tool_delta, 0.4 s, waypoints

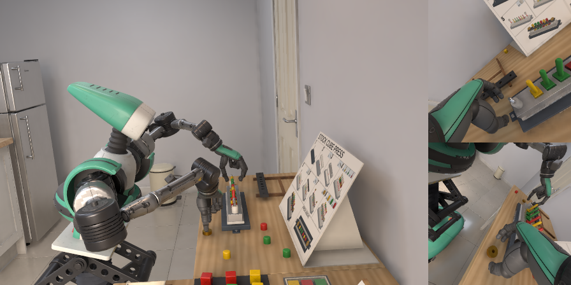R -58 504 1195, 0 100 0, 1 0 100, 53, tips 15 12 125, 24 81 126, 7 81 125, -10 40 66, -22 39 59. L 43 471 1536, 2 100 3, -100 2 2, 36, tips 15 -22 124, 24 -73 125, 6 -73 125, -10 -41 60, -22 -41 54. Base. Camera 544, -1 21 98, 100 7 0

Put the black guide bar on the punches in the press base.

R500500500500500500501t501499500i500500500m500500500r500500500l500500500 L431398521498503503507t500504500i500497500m500496500r500500504l501501505 B500500500
